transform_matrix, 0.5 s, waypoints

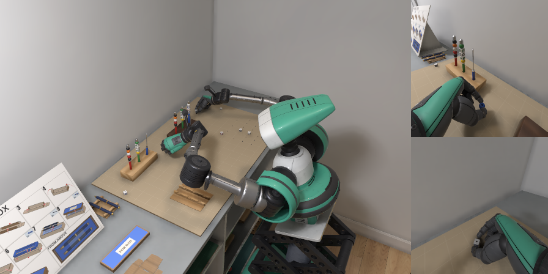R 757 -351 22, 50 40 -77, 63 -78 0, 11, tips 15 28 124, 15 65 126, 7 43 74, -9 40 66, -21 39 60. L 678 56 56, 56 -31 -77, -47 -88 1, 4, tips 15 -32 124, 16 -57 125, 6 -44 71, -10 -40 63, -21 -40 57. Base. Camera -165 1137 1092, 41 -70 -58, -86 -51 1
right matrix: 0.594 0.628 0.502 0.757 0.483 -0.778 0.401 -0.351 0.643 0.004 -0.766 0.022; gripper: 0.011; thumb: 0.015 0.028 0.124; index: 0.015 0.065 0.126; middle: 0.007 0.043 0.074; ring: -0.009 0.040 0.066; little: -0.021 0.039 0.060
left matrix: 0.683 -0.473 0.557 0.678 -0.360 -0.881 -0.307 0.056 0.636 0.009 -0.772 0.056; gripper: 0.004; thumb: 0.015 -0.032 0.124; index: 0.016 -0.057 0.125; middle: 0.006 -0.044 0.071; ring: -0.010 -0.040 0.063; little: -0.021 -0.040 0.057
base: 0.000 0.000 0.000

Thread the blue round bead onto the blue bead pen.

right matrix: 0.594 0.628 0.503 0.757 0.483 -0.779 0.400 -0.351 0.643 0.005 -0.766 0.021; gripper: 0.010; thumb: 0.014 0.028 0.124; index: 0.015 0.064 0.126; ring: -0.010 0.040 0.065
left matrix: 0.755 -0.219 0.618 0.688 -0.169 -0.976 -0.139 0.090 0.634 0.001 -0.773 0.153; gripper: 0.000; thumb: 0.015 -0.036 0.123; index: 0.016 -0.054 0.124; middle: 0.006 -0.044 0.070; ring: -0.010 -0.041 0.061; little: -0.021 -0.041 0.055
